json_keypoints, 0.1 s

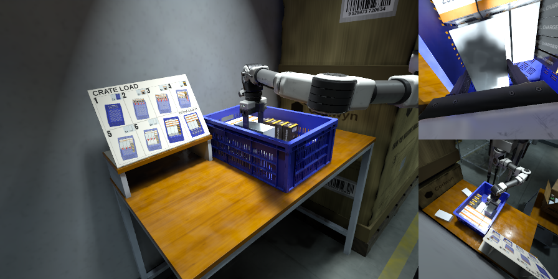R 715 226 995, 0 1 -100, 0 -100 -1, 73. Base. Camera 117 889 1327, 75 -54 -39, -61 -79 -9
{"arm": {"points": [715.3, 225.1, 1115.4, 714.9, 272.2, 995.7, 714.8, 179.4, 995.2]}, "base": [0.0, 0.0, 0.000]}

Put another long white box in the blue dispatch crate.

{"arm": {"points": [714.9, 225.3, 1064.6, 714.6, 269.9, 944.8, 714.9, 181.8, 944.4]}}
